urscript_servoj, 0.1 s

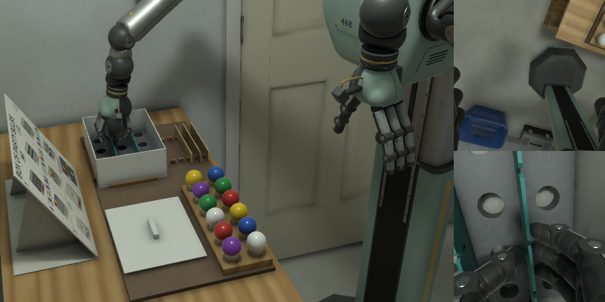R joints 76 67 -111 73 -47 0 114, 517 -567 75, 16 -5 -99, 95 -26 17, 5, tips 0 -12 145, 23 10 146, 0 10 146, -23 11 146. L joints 151 55 -130 130 -81 32 -115, 396 295 447, 0 0 -100, 0 -100 0, 126, tips 0 76 145, 23 -74 147, 0 -74 147, -23 -74 147. Torso joints 872. Base. Camera 1145 987 1014, -47 -72 -51, -84 55 0
servoj([1.3299, 1.1645, -1.9366, 1.2727, -0.8228, -0.0049, 1.9923]) # right
rq_move(246) # right
set_thumb([0.000, -0.012, 0.145]) # right
set_index([0.023, 0.010, 0.146]) # right
set_middle([0.000, 0.010, 0.146]) # right
set_ring([-0.023, 0.011, 0.146]) # right
servoj([2.6349, 0.9649, -2.2673, 2.2651, -1.4156, 0.5652, -2.0026]) # left
rq_move(0) # left
set_thumb([0.000, 0.076, 0.145]) # left
set_index([0.023, -0.074, 0.147]) # left
set_middle([0.000, -0.074, 0.147]) # left
set_ring([-0.023, -0.074, 0.147]) # left
set_torso([0.872])
set_base([0.000, 0.000, 0.0000])

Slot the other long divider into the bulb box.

servoj([1.3315, 1.1665, -1.9360, 1.2751, -0.8246, -0.0057, 1.9922]) # right
rq_move(241) # right
set_index([0.023, 0.011, 0.146]) # right
set_middle([0.000, 0.011, 0.147]) # right
set_base([0.000, 0.000, 0.0003])
